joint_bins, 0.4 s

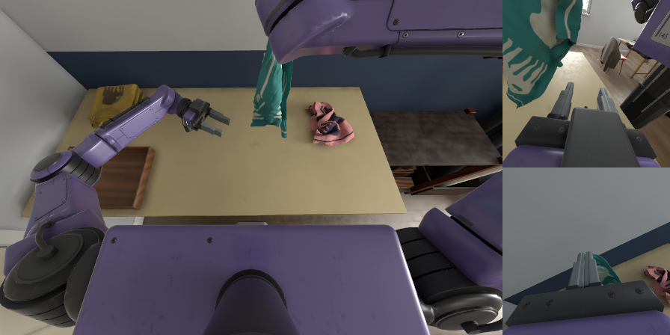R joints 145 32 73 120 -93 -94 -41, 523 -62 1343, 97 -5 -22, -11 -96 -26, 2. L joints 60 48 108 83 -1 -94 -63, 476 97 1009, -38 -90 -21, -93 37 6, 47. Torso joints 788. Base. Head 0 66. Camera 110 0 1481, 41 0 -91, 0 -100 0

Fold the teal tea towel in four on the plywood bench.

128 128 128 128 128 128 128 0 132 108 115 96 169 99 173 128 128 128 128 128 128 128
